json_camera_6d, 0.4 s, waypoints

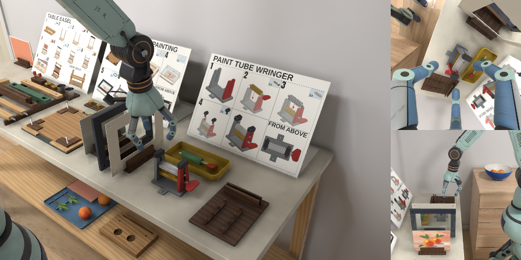R -114 14 954, 10 78 62, 60 -55 59, 75, tips 0 -46 146, 39 23 147, -39 23 147. Base. Camera 697, 0 -85 -52
{"arm": {"position": [-0.114, 0.014, 0.954], "rotation": [-0.796, -0.312, 0.519, 0.597, -0.548, 0.586], "gripper": 0.075, "thumb": [0.000, -0.046, 0.146], "index": [0.039, 0.023, 0.147], "middle": [-0.039, 0.023, 0.147]}, "base": [0.000, 0.000, 0.000]}

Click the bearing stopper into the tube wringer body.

{"arm": {"position": [-0.120, 0.006, 0.892], "rotation": [-0.801, -0.313, 0.511, 0.574, -0.644, 0.505], "gripper": 0.080, "thumb": [0.000, -0.048, 0.146], "index": [0.041, 0.024, 0.147], "middle": [-0.042, 0.024, 0.146]}, "base": [-0.001, 0.000, 0.000]}
